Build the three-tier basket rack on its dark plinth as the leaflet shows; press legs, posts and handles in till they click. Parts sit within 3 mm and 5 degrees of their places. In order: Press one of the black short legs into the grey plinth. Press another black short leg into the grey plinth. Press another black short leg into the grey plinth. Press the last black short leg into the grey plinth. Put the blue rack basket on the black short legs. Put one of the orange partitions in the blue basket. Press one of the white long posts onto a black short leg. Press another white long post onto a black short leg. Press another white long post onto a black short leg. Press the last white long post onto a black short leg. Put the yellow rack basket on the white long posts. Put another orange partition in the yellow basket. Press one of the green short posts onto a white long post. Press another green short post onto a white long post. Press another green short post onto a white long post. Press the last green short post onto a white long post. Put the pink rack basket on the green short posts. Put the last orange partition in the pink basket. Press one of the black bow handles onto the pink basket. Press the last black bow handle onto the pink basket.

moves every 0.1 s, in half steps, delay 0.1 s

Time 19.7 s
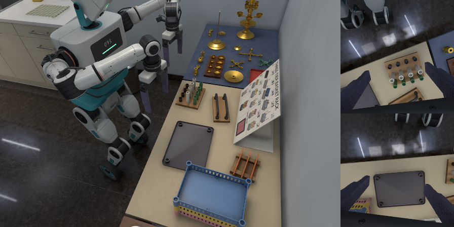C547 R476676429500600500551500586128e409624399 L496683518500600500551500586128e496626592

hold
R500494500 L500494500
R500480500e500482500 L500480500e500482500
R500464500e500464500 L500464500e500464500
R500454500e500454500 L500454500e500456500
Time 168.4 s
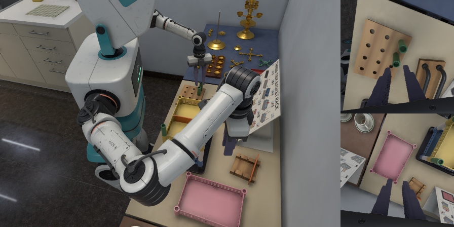C547 R536656351500600500503500600024e481614305 L532724511503598480599500516029e465642559

L498548498500500498500
L500558500
L500556500
L500546498
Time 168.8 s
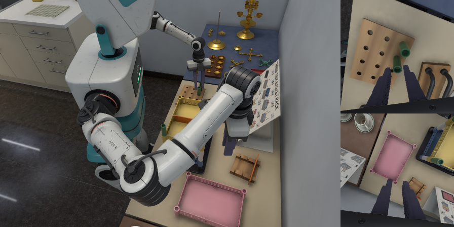C547 R536656351500600500503500600024e481614305 L532732511504598480599500516029e466645559

L500532500
L500516500
hold
hold
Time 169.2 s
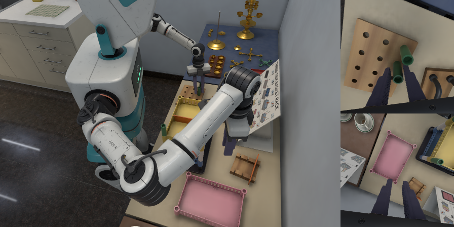C547 R536656351500600500503500600024e481614305 L532740511504598480599499516029e467647558

L500500500500500500471
hold
hold
hold
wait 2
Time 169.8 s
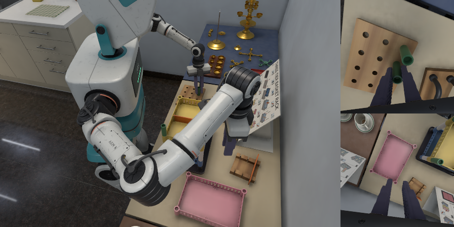C547 R536656351500600500503500600024e481614305 L532740511504598480599499516019e468647558

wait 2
L500480500
L500460498
L502448486
L504446470
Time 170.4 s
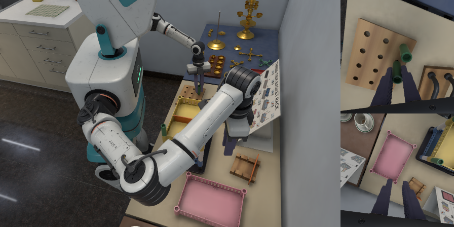C547 R536656351500600500503500600024e481614305 L532736510504598480599499516019e467646558

L508442448
L508438430500498502500
L510436422
L510438420e546496480
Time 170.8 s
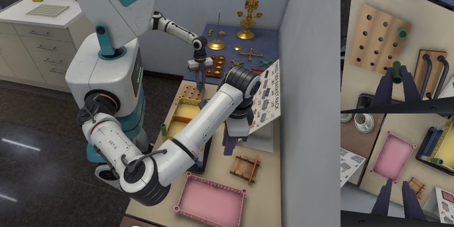C547 R536656351500600500503500600024e481614305 L533723500504598480599499517019e470645557

L510438420498498500500e550490476
L510440420
L512440420500498500500
L512438420
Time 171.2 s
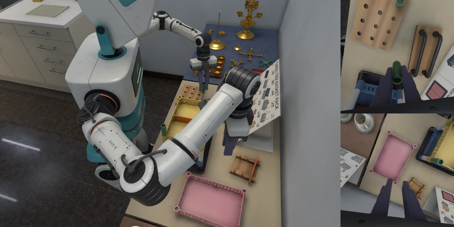C547 R536656351500600500503500600024e481614305 L535709482504598480598500518019e481643551

L510438420500498500500
L510438420
L510440420
L510440420498498500500e556474440
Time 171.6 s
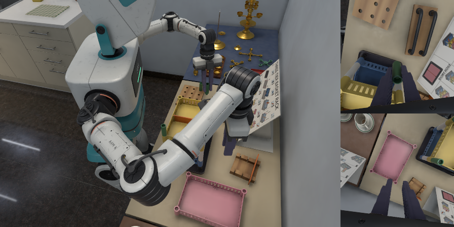C547 R536656351500600500503500600024e481614305 L537694462504598480598499519019e498640538

L510440420e552466438
L512446422500498500500
L510462434
L506476450
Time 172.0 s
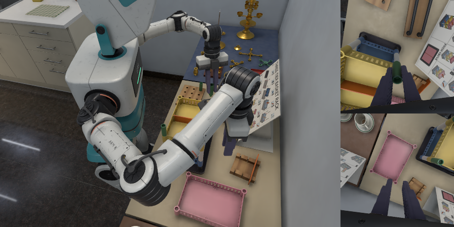C547 R536657351500600500503500600024e481614305 L539683447504598480598500521019e506634527

L502490474498498500500
hold
hold
hold
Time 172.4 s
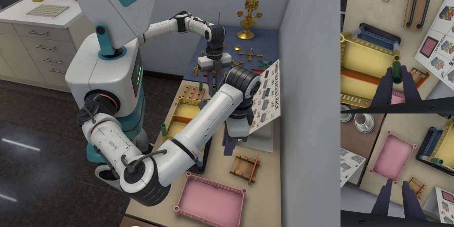C547 R536656351500600500503500600024e481614305 L540680440504598480598500522019e510633521

L502518502
L502534502500502500500
L502536502
L500528500
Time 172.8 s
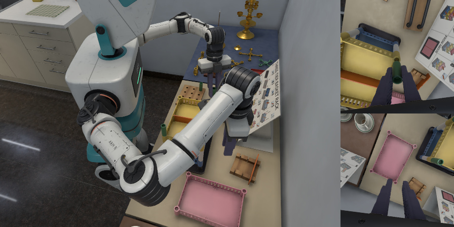C547 R536656351500600500503500600024e481614305 L540684440504598480598500521019e509636522

L498526500
L500524500
L498524500
L498526502
